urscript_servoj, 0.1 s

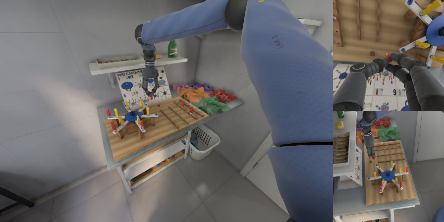R joints 124 13 -122 79 -72 40 38, 865 -32 167, -5 5 -100, -42 91 7, 0, tips 0 -10 175, 15 12 179, -15 1 175. Torso joints 483. Base. Head -10 35. Camera 144 -18 516, 80 -14 -58, -17 -99 0
servoj([2.1648, 0.2282, -2.1302, 1.3800, -1.2623, 0.7050, 0.6598])
rq_move(255)
set_thumb([0.000, -0.010, 0.175])
set_index([0.015, 0.012, 0.179])
set_middle([-0.015, 0.001, 0.175])
set_torso([0.483])
set_base([0.000, 0.000, 0.0000])
set_head([-0.1714, 0.6100])

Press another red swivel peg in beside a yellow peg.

servoj([2.1505, 0.1732, -2.0732, 1.3568, -1.2622, 0.7072, 0.9734])
set_thumb([0.000, 0.004, 0.168])
set_index([0.015, -0.006, 0.170])
set_middle([-0.015, -0.004, 0.172])
set_base([0.000, 0.000, 0.0003])
set_head([-0.1689, 0.6110])
